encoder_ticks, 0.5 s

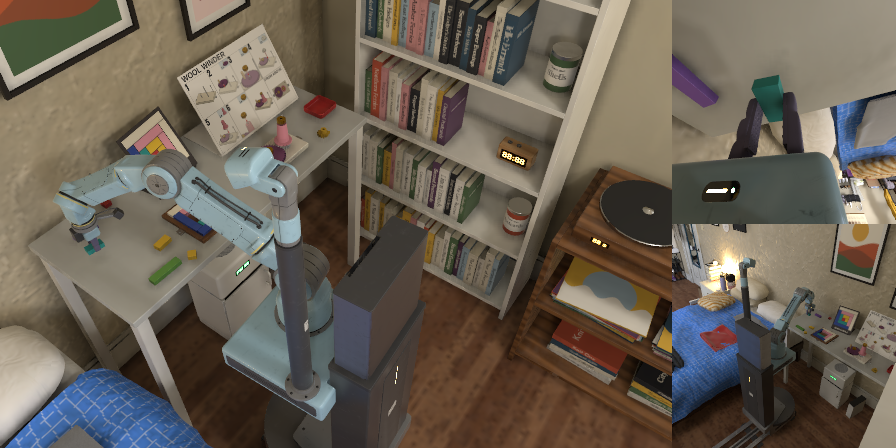R joints -9 52 12 71 -30 69 -73, 672 168 64, -1 0 -100, -97 23 1, 24. Torso joints 513. Base. Camera -537 758 1393, 37 -57 -73, -84 -54 -1
1947,2642,2188,2852,1705,2837,1214,24,513,0,0,2048

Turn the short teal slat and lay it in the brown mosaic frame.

2025,2537,2107,3056,1814,2749,1475,0,513,0,0,2048
